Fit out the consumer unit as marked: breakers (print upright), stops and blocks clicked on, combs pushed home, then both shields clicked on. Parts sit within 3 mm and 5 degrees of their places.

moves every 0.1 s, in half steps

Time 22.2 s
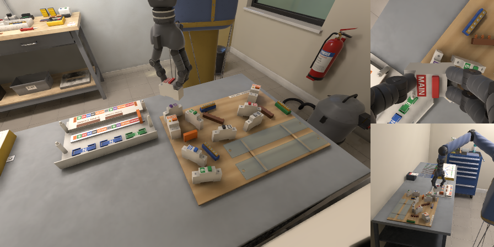C546 R483574378501600500581499441039t500467676i515528678m485530677e390452414

R388496477499556502500e413520554
R388496477499552502500e419520556
R389496478499548502500e423520557
R391500479500542500500e431520555
R409510482500534500500e445520545
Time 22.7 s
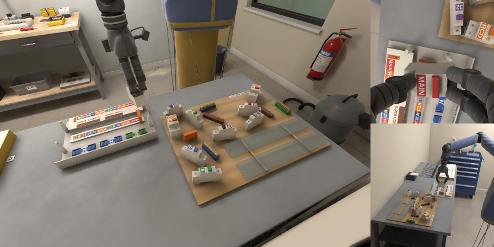C546 R452575372501600500547499412039t500467676i515528678m485530677e368457430

R431522487499524502500
R461528493499514502500
R487526498499508502500
R500514500
hold
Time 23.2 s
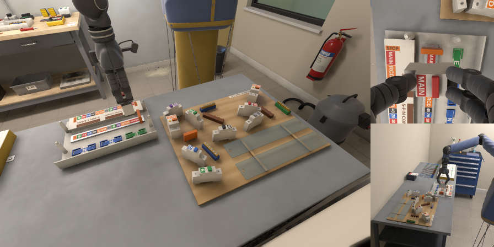C546 R445582370500600499537499407039t500467676i515528678m485530677e363462434

R502496504
hold
hold
hold
R504494501
hold
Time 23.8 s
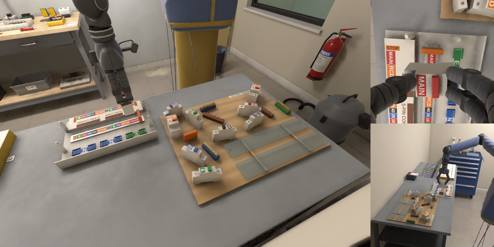C546 R445581370500600499537499407039t500467676i515528678m485530677e363462434

hold
hold
R505508503502508501500
R509522504502514501500
R508538503502510501500
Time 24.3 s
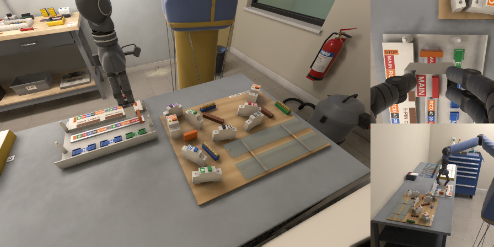C546 R446585371500600500532500405039t500467676i515528678m485530677e364463432

R504548501e506524487
R503552502e506526487
R504546505e500526493
R504534505e498522496
R502524504e501518496
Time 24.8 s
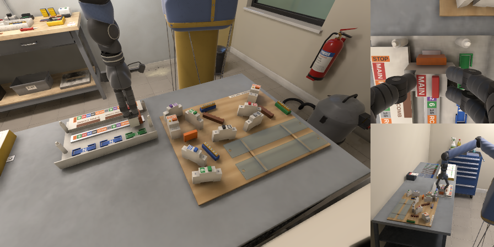C546 R446598371500600501531501405039t500467676i515528678m485530677e366469429

R503514502e499514497
R503512502e498510499
R502510501
R502514501
R502518501
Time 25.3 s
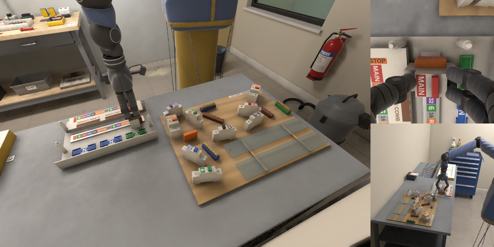C546 R447600371500600500531501405039t500467676i515527677m485529677e367470428

R499522502
hold
hold
R499508502t500515496i500489497m500490498
R501500503500500500500t500501500i500500501m500501500
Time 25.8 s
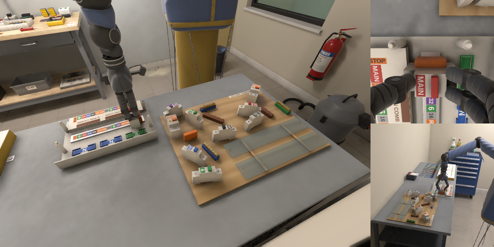C546 R446600371500600501531501405039t500466676i515527677m485529677e367471428

R501498503t500499500i500502500m500502500
Rt500498500i500503500m500503500
Rt500498500i500505500m500504500
Rt500494500i500512501m500508501
Rt500493500i500514501
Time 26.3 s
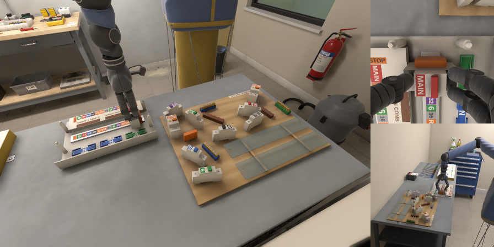C546 R446600371500600501531501405050t500461676i515532677m485534677e366471428

R501494503t500492500i500514501m500507501
R502480501t500499501i500512501m500507501
R504464501i500504500m500504500
R514444497i500498500m500501500e503474502
R529434493t500501500i500496500e514466493
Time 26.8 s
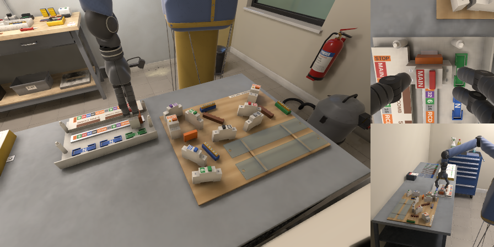C546 R448591370500600500531500405061t500458677i515543678m485541678e366467429

R559446480500498500500i500496500e540474469
R588470466498496499500e565486447
R607488456497496501500e581496434
R608494455496496499500e580498438
R606498458497496498500e582502442
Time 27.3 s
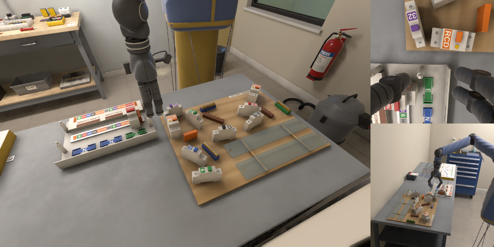C546 R472586359500600499534499406060t500458677i515540678m485540678e384462416

R605496460497496498500e582504447
R605496460496496499500e586508447
R602500460496496499500e582508454
R588510466497496498500e572514462
R568520474
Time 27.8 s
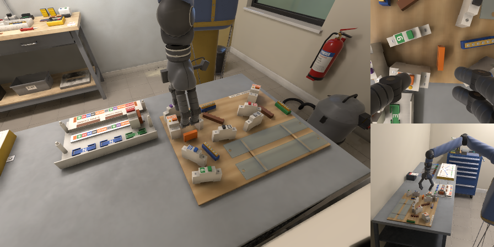C546 R498588348501600497538497407060t500458677i515540678m485540678e407463403

R539526485
R518526495
R504516501
hold
R502496501497500501500
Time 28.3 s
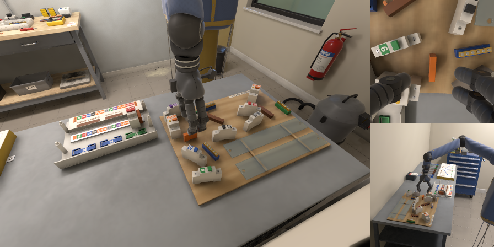C546 R501593346502600497538496407060t500458677i515540678m485540678e412467399

R503496502
hold
Rt500504500i500496500m500496500
R502510501t500512500i500488500m500488500
R503524499500498500500t500512500i500488500m500488500
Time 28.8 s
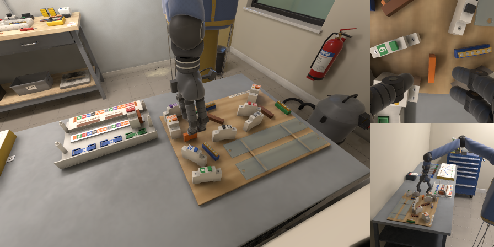C546 R502594346501600496538496407047t500465677i515534678m485534678e412468399

R504536501t500512500i500488500m500488500
R504540501t500511500i500489500m500489500e507526493
R503542502t500509498i500494499m500494499e510526492
R502536501t500503500i500497500m500498500e506524494
R502528501t500506498i500495499m500496499
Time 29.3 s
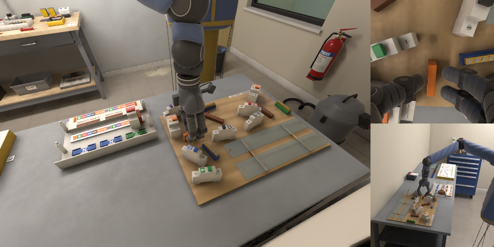C546 R502605346501600496538496408023t500478676i515523678m485523678e414473398

R502520504t500515494i500488496m500488496
R502510504t500502500i500498500m500498500
Rt500508497i500493498m500493498
Rt500491504i500505503m500504503
Ri500503502m500503502
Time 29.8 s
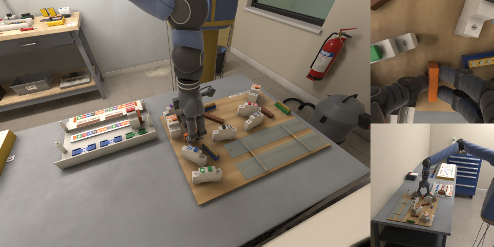C546 R502607346502600496538496408013t500482675i515518677m485518677e414476397

Rt500490504i500505502m500504502
Rt500503501i500496500m500496500
Ri500494500
Rt500507499m500494500
Rt500507499i500495500m500495500
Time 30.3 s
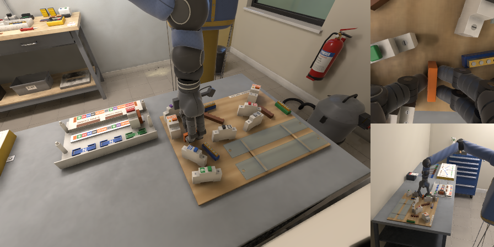C546 R502607346502600496538496408011t500482677i515515678m485516678e414476397

Rt500503500i500494500m500495500
Rt500505498i500496498m500497498
Rt500515493i500488495m500489495
Rt500525487i500482491m500482491
Rt500528485i500479490m500479490
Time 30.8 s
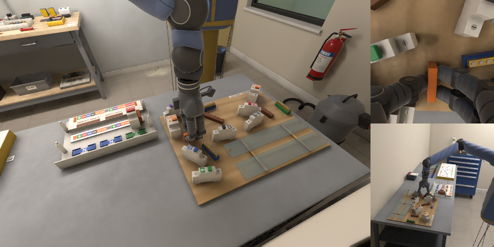C546 R502607346502600496538496408006t500485676i515513678m485514677e414476397

Ri500478489m500478490
Ri500478490
hold
Rm500479491
R502488501
R502470501
R501448503
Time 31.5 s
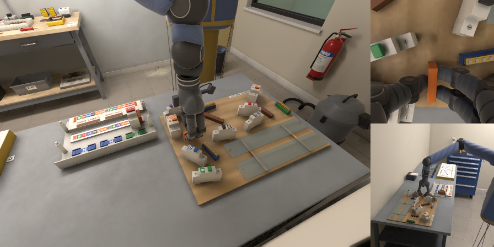C546 R502603346502600496538495408006t500485676i515513678m485514677e414474398

R502428504e492460509
R492412504500496500500e483450515
R469402503500490500500e467446524
R436418505502480501500e446452534
R403454504502468501500e426470542
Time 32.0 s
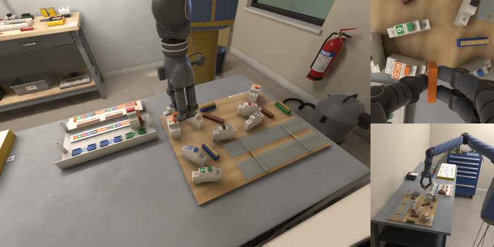C546 R492582347502600496548495413006t500485676i515513678m485514677e405460404

R383486505503458499500e412488549
R376498505501450498500e412496552
R376498505500446500500e414494556
R377496506500444500500e421494556
R377496506502440501500e431496552
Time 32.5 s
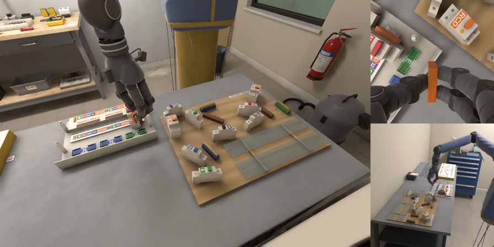C546 R458582348506600498584494446006t500485676i515513678m485514677e382457419

R377496506500438500500e435496553
R378498505500438500500e441496552
R377496506499438502500e442508550
R376496505499440502500e440528549
R377498506500444500500e450520546
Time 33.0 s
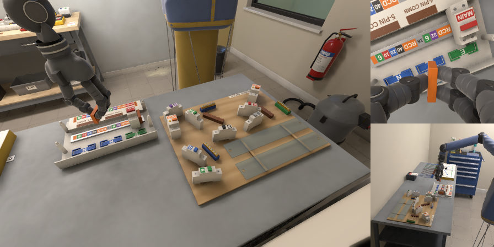C546 R424582349507600501600493499006t500485676i515513678m485514677e364458434

R376498505500448500500
R378496505499452502500
R392508507499460502500
R417528504499470502500e476536518
R447540503499480502500e484544506
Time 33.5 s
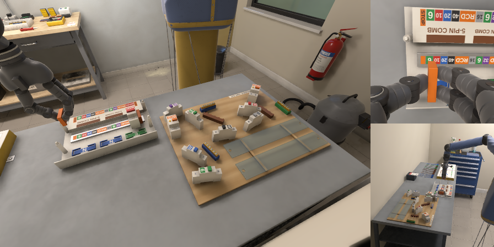C546 R396586350507600503593492535006t500485676i515513678m485514677e354462444

R476540503e496532495
R494528501
R503512502
hold
hold
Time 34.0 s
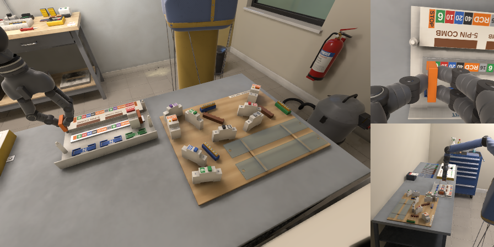C546 R394592350507600503593493537006t500485676i515513678m485514677e353466444

hold
R501522503
R501546503498502499500e492552497
R501554503
R499548502
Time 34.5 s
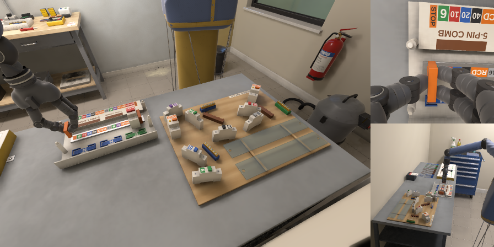C546 R393602350507600502593492537006t500485676i515513678m485514677e352473444

R503534502
R503522502
R503516502
R503512502
R502510501
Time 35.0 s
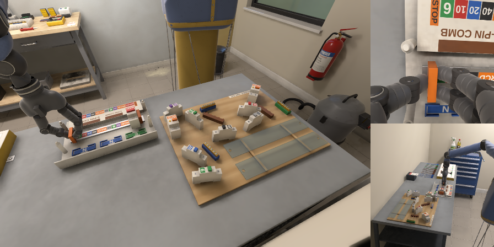C546 R394608350507600502593493537006t500485676i515513678m485514677e353477443

R501508503
R501512503
R501516503
hold
hold
R502502504t500514494i500489496m500489496
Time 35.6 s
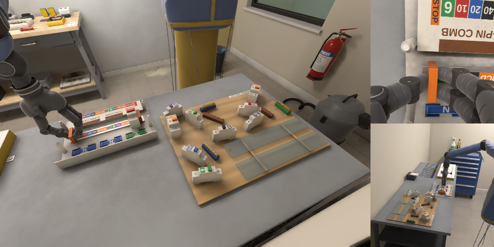C546 R394608350507600502593493537005t500485676i515513678m485514677e353477442

R502492504t500499500i500499500m500499500
R502492504t500499500i500501500m500501500
R502492504t500498500i500502500m500503500
Rt500497499i500503499m500503499
Rt500492500i500509500m500508500
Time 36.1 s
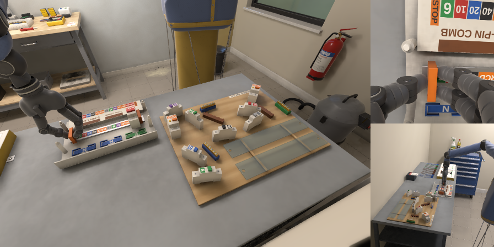C546 R394607350507600502593493537013t500481676i515516678m485517677e353477443

Rt500483500i500517500m500516500
R502494501t500478501i500523501m500522501
R502478501i500518500
R502458504e501482503
R504432505t500497500e496474509
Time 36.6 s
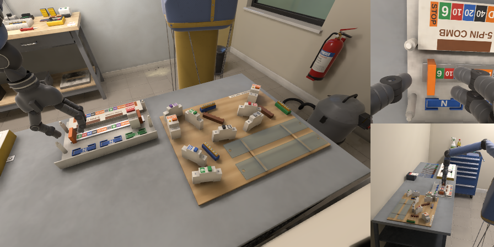C546 R394602350507600502593493537058t500459677i515539678m485539678e352475444

R511416505e500466507
R542418514500498500500
R580434525500494500500
R606460533499490502500
R618486536501490503500e526490469
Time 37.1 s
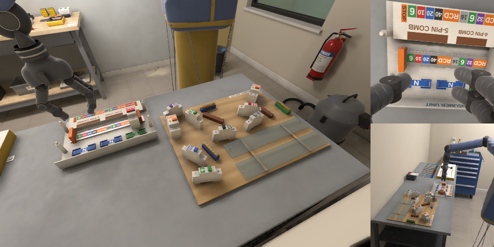C546 R411586355506600501591494541059t500459677i515540678m485540678e352467445

R625498536502488501500e530492462
R627498537500486500500e535494459
R625498541500486500500e539496456
R623498540500486500500e543496454
R624496538500484500500e548496450
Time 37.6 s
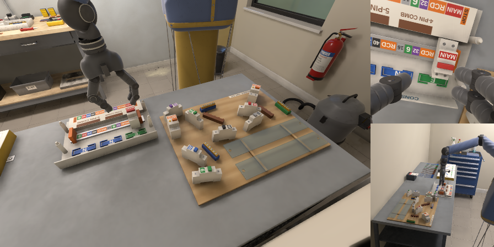C546 R445586365505600501585496552059t500459677i515540678m485540678e363464434

R624496538500484500500e552498448
R624498538500484500500e559498445
R624498538500484500500e567496444
R624498538500482500500e571494444
R626496539498482499500e579496444
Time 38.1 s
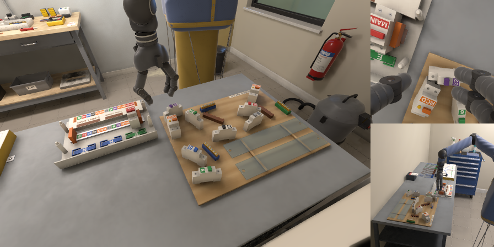C546 R478586375503600501576497565059t500459677i515540678m485540678e381462418

R624496538498484499500e583498445
R622496537500484500500e590500445
R624498538500482500500e596502447
R624498538500482500500e603498451
R623498540499484502500
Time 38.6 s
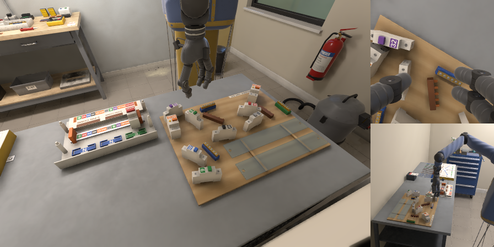C546 R511586384502600501565498576059t500459677i515540678m485540678e408459403

R623498540499484502500
R624496538500484500500e614504464
R624498538500486500500e615500469
R626498539500486500500e619504474
R623498540500486500500e617506480
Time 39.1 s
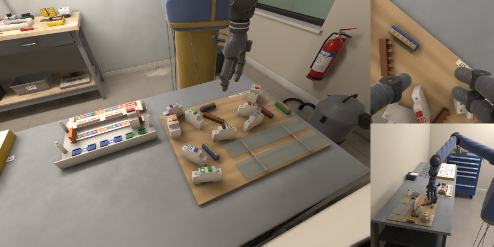C546 R545586394501600501553499585059t500459677i515540678m485540678e441459393

R621498538497488501500e618506486
R621498538497490501500e618508490
R606502533500492500500e600512495
R584508525500494500500e580514499
R554518517500496500500e552520499
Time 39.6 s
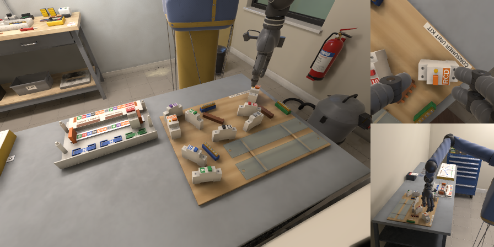C546 R572587402499600500546500589059t500459677i515540678m485540678e471460391

R529522510499496497500e530522499
R513516506499498497500
hold
hold
hold
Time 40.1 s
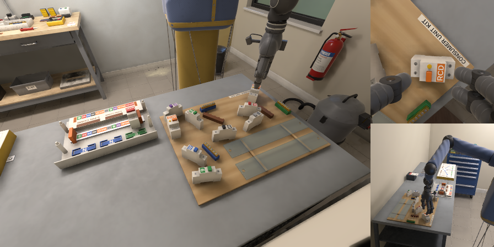C546 R574590403500600500545500589059t500459677i515540678m485540678e475463391

R501510503t500503500i500497500m500497500
R499524504t500506499i500496499m500495499
R499532504t500502500i500497500m500498500
R501532503t500507499i500495499m500494499
R501528503t500499500i500500501m500501500
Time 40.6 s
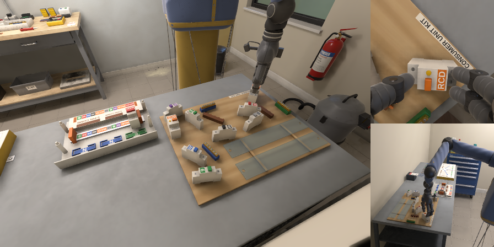C546 R574598403500600500545500589049t500464676i515536678m485535678e475468390

R502520504
R502510504
hold
Ri500501500
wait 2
R502498501
hold
R501496503i500501500
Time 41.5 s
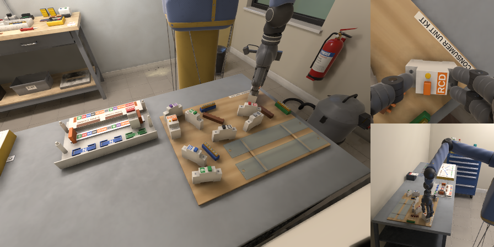C546 R574599403500600500545499589052t500462676i515537678m485537678e476470390

hold
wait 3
Rt500503500i500496500m500496500
Rt500504500i500495500
Rm500495500
Rt500504500i500495500m500496500
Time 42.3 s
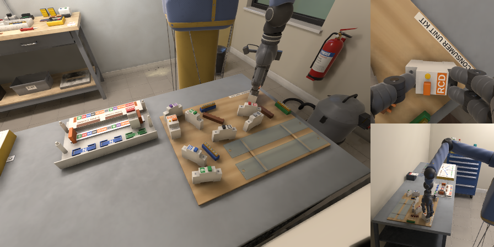C546 R574599403500600500545500589046t500465676i515533678m485533678e476470390

Rt500504500i500495500m500496500
Rt500499500m500496500
Rt500504499
Rt500515496i500489497m500489497
Rt500527491i500482494m500482494
Rt500529489i500479493m500479493
Rt500529489i500478493m500478493
hold
Ri500477493
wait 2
R502480501
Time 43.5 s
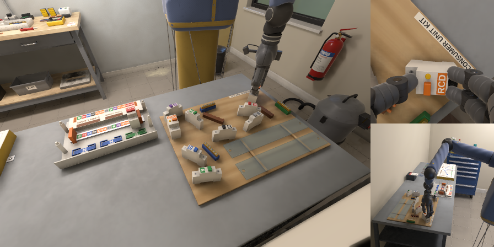C546 R574599403500600500545500589039t500469676i515530678m485530678e475470390

R502458501
R502430501e494454508
R498412503e488440511
R476404496499496502500
R447408489499492502500
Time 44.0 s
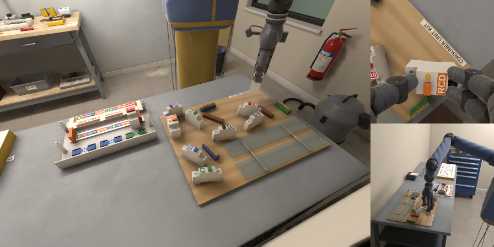C546 R571581403500600499544500590039t500469676i515530678m485530678e471456392

R414440478502488501500
R388476470502486501500e385480509
R375496467502482501500e378490512
R375498467500480500500e377492518
R379498469500478500500e381494523
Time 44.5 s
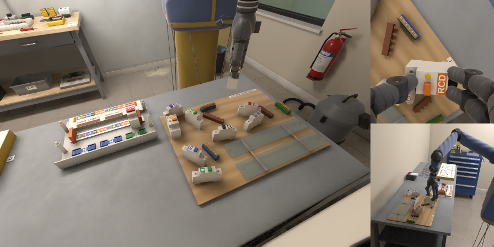C546 R542574395501600500531500595039t500469676i515530678m485530678e440449396

R379498472501476503500e383496527
R379496469501474503500e388494533
R379496469501474503500
R377496468499474502500
R377496468499474502500e394502547
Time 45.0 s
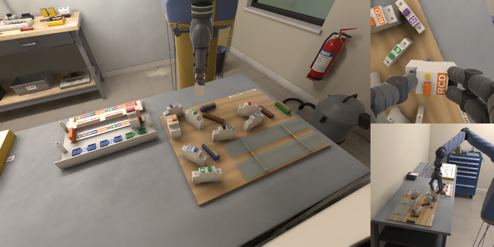C546 R508574386501600500507500600039t500469676i515530678m485530678e409448405

R379496469501474503500e402498549
R379496469501474503500e404502553
R379496469499474502500e407506555
R379494469499476502500e410506558
R379496469499476502500e418508558
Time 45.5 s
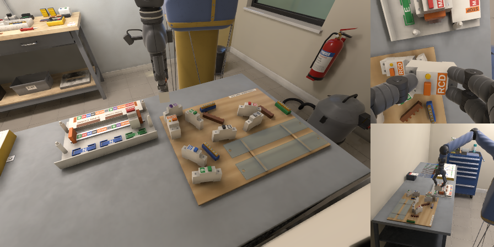C546 R475574377501600500483500599039t500469676i515530678m485530678e383449420

R378498470499478502500e425510558
R379494469499480502500e429510558
R383496469501482503500e438514552
R401508474501486503500e455518537
R424520480499490502500e468518526
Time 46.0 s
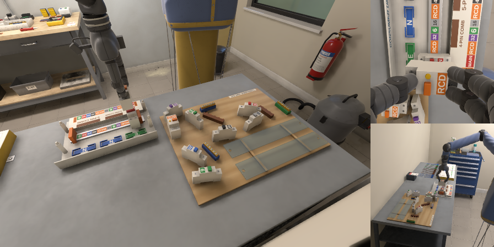C546 R443575369501600501465500594039t500469676i515530678m485530678e366452435

R455528489499494502500
R483528496499496502500
R498516499
hold
R502496504
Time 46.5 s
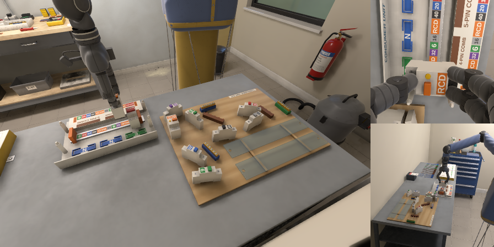C546 R436581366500600500462500593039t500469676i515530678m485530678e363455436

hold
R502496504
hold
R503502502
R502514504498502499500
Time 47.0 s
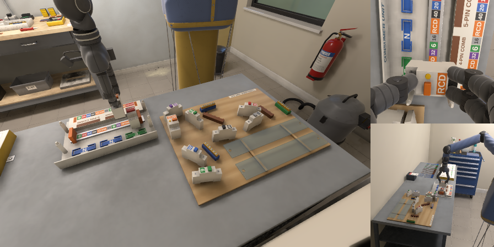C546 R436582367500600500462500593039t500469676i515530678m485530678e363455436

R501530506
R501544506
R503550502
R505550503
R503540502e496540492
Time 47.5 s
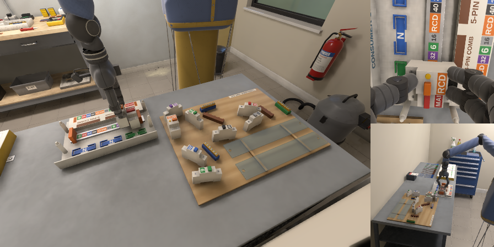C546 R436595367500600500463500593039t500469676i515530678m485530678e363462434

R503528502e493542496
R502518504e494534498
R502512504e494518501
R502510501
R502512501
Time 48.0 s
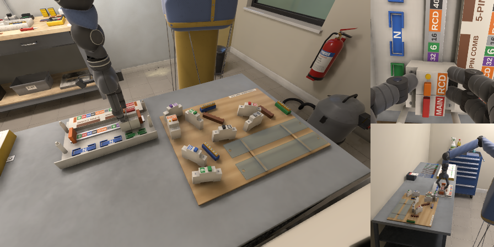C546 R437599367500600500463501593039t500469676i515530678m485530677e362468433

R502516501
R501520503
R501520503
R501520503
hold
